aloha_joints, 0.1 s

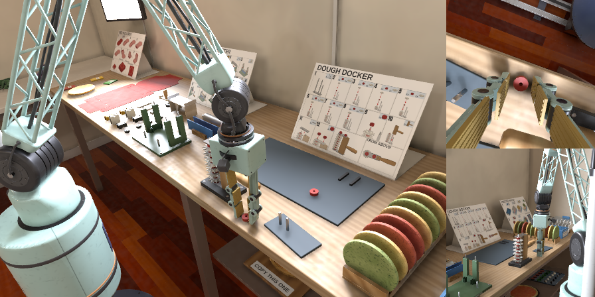R joints 47 29 126 0 24 -59, 438 -433 33, 0 0 -100, -21 98 0, 39. Torso joints 88. Camera -23 -1017 672, 50 71 -50, 76 -63 -13
[0.817, 0.513, 2.201, 0.004, 0.425, -1.030, 0.22, 0.088]

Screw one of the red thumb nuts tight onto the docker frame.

[0.818, 0.519, 2.204, 0.004, 0.416, -1.031, 0.22, 0.088]
